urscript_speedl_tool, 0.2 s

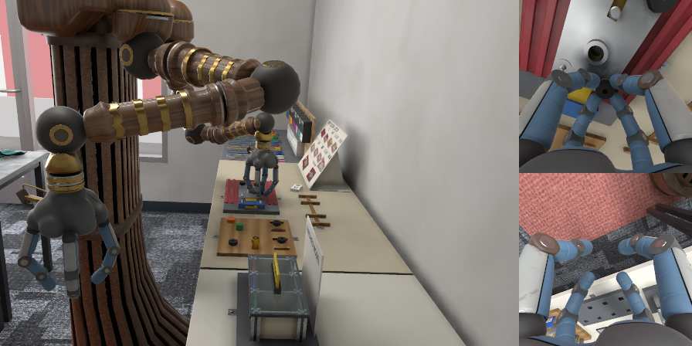R -326 445 728, 0 100 0, 93 0 37, 60, tips 0 -40 179, 40 0 179, 0 40 179, -40 0 179. L 36 586 1689, 0 100 0, 27 0 96, 27, tips 0 23 179, 24 -1 179, 0 -24 180, -23 0 180. Base. Camera 644, 2 29 96, 100 -5 0

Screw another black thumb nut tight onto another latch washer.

speedl(in_tool([0.000, 0.000, 0.000, 0.00, 0.00, 0.00]), a=5) # right
rq_move(177) # right
set_thumb([0.000, 0.000, 0.000]) # right
set_index([0.000, 0.000, 0.000]) # right
set_middle([0.000, 0.000, 0.000]) # right
set_ring([0.000, 0.000, 0.000]) # right
speedl(in_tool([-0.001, 0.000, 0.002, 0.00, 0.01, 1.36]), a=5) # left
rq_move(228) # left
set_thumb([0.000, -0.016, -0.007]) # left
set_index([-0.011, 0.003, -0.007]) # left
set_middle([0.003, 0.010, -0.010]) # left
set_ring([0.008, 0.001, -0.012]) # left
set_base([0.000, 0.000, 0.00])
